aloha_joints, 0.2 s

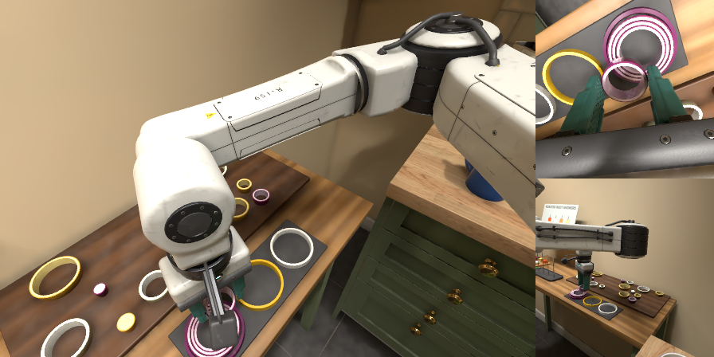R joints 42 91 -98 119 -93 82 -97, 675 101 68, 0 0 -100, 10 99 0, 49. Torso joints 386. Base. Camera 506 144 462, 57 -45 -69, -63 -78 0
[0.737, 1.593, -1.718, 2.081, -1.623, 1.435, -1.694, 0.52, 0.386, 0.000, 0.000, 0.000]

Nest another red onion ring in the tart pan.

[0.677, 1.577, -1.733, 2.097, -1.646, 1.431, -1.642, 0.49, 0.385, 0.000, 0.000, 0.000]
